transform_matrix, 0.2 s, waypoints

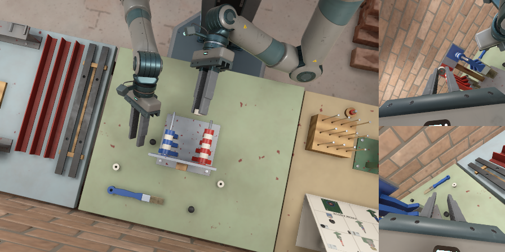R 563 -206 129, 81 -4 -59, -41 -75 -52, 36. L 454 -23 305, 100 -2 -6, -6 -60 -80, 23. Base. Camera 594 -15 1166, -10 -3 -99, -22 98 -1
right matrix: 0.418 -0.415 0.808 0.563 -0.665 -0.746 -0.039 -0.206 0.619 -0.521 -0.588 0.129; gripper: 0.036
left matrix: 0.022 -0.060 0.998 0.454 -0.799 -0.601 -0.019 -0.023 0.601 -0.797 -0.062 0.305; gripper: 0.023
base: 0.000 0.000 0.000

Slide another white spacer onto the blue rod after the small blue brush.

right matrix: 0.444 -0.638 0.629 0.635 -0.842 -0.537 0.048 -0.225 0.307 -0.551 -0.776 0.107
left matrix: -0.023 0.001 1.000 0.421 -0.923 -0.384 -0.021 -0.070 0.384 -0.923 0.010 0.271; gripper: 0.000
